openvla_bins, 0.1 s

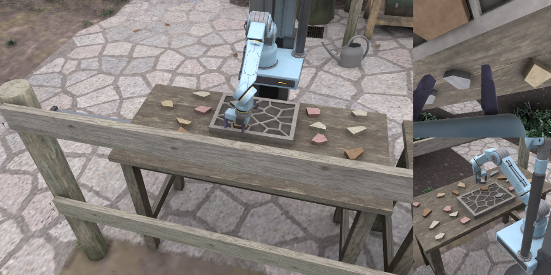R 155 -31 1617, 0 77 64, 89 30 -35, 72. Base. Camera 1184, -6 -72 -69

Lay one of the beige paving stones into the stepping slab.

130 132 124 125 98 107 255 128 128 128
